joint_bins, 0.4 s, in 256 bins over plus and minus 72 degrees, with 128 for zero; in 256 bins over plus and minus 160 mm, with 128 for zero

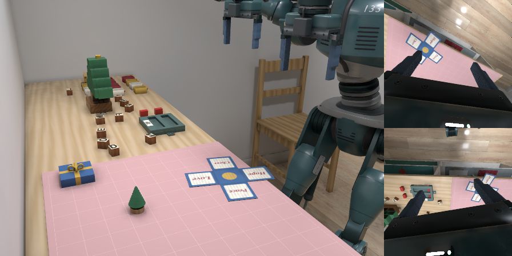R joints 123 55 -98 119 -64 98 -116, 357 -213 311, 0 0 -100, 0 100 0, 110. L joints 110 28 -93 90 108 -96 63, 468 101 294, 0 0 -100, 0 100 0, 110. Torso joints 409. Base. Camera 1164 556 462, -58 -73 -37, -78 62 0

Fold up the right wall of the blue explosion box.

128 128 128 128 128 128 128 255 128 128 128 128 128 128 128 255 128 171 172 111
